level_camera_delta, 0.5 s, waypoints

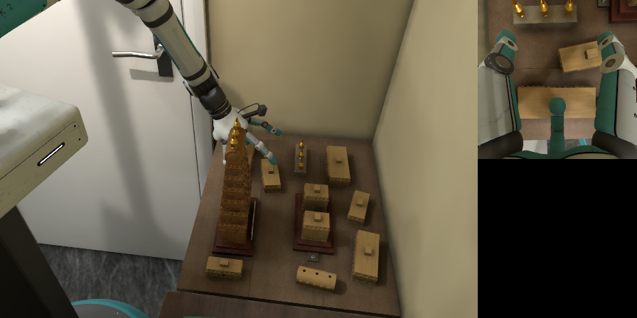R 27 724 810, 47 88 -8, -80 38 -46, 117, tips 0 -100 142, 93 -30 143, 47 64 146, 12 -17 93, -77 -25 146. Base. Camera 753, 0 67 74, 100 0 0

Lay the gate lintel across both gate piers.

R500493500500499500484t500500500i500500499m486487502r500500500l509504502 B500500500
